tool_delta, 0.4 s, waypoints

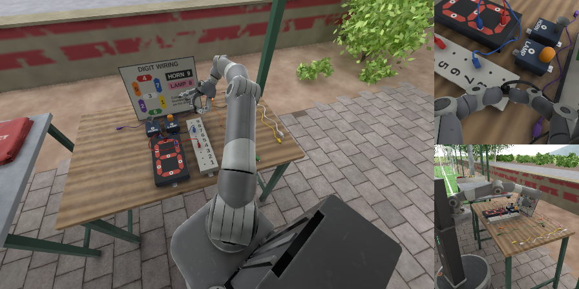R -122 650 736, -52 71 -47, -69 -3 72, 7, tips 0 -18 157, 30 127 155, 0 12 160, -30 126 155. Base. Head -41 53. Camera 1560, 0 80 60, 100 0 0

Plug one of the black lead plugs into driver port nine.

R505499519500500500493t500523485i500500500m500464472r500500500 B500500500
